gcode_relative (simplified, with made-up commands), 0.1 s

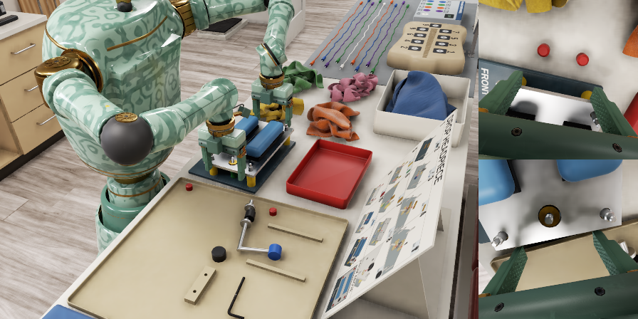R 409 -95 61, 0 -1 -100, 100 -6 0, 87. L 427 179 63, -1 2 -100, 100 -5 -1, 90. Base. Camera 881 -894 737, -39 72 -57, 90 44 -6

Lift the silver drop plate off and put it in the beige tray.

T1 G91 G1 X0.1 Y2.9 Z0.2 A0.0 B0.0 C0.0 S96.3
T2 G91 G1 X-0.5 Y-2.1 Z-0.3
